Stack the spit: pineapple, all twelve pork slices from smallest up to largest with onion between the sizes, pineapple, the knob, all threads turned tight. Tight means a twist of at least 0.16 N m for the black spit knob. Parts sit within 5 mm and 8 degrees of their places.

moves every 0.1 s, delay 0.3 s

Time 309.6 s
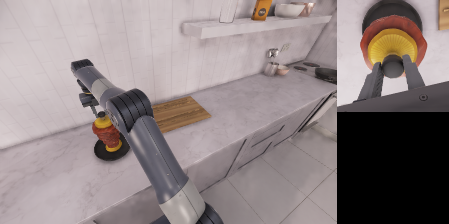C540 R421615381501600500585499552032e479560320

R501499499501545500500
R501499499501546499500
R501499499500546499500
R501499499500545499500
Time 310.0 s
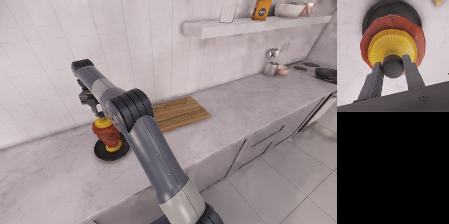C540 R421615381500600500600500496032e479560320

R501499499500546499500
R501499499500546500500
R501499499500546500500
R501499499500547500500
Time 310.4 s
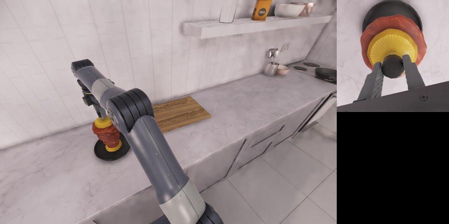C540 R421615381500600500575500434032e479560320

R501499499500546500500
R501499499500546500500
R501499499500547500500
R501499499500545499500
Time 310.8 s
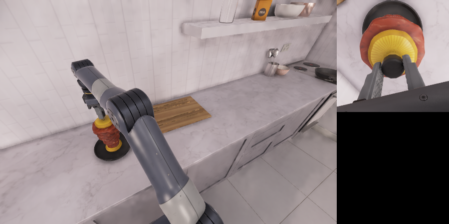C540 R421616381500600500514500401032e479560320

R501499499500546499500
R501499499500546500500
R501499499501546500500
R501499499501546499500
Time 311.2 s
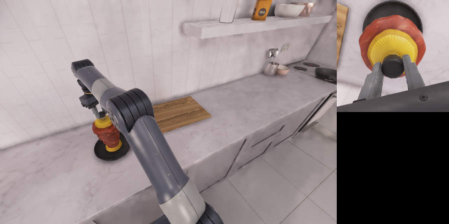C540 R421616381500600500447500415032e479560320

R502499499501545499500
R502499499500545499500
R502499499500546499500
R501499499500546499500
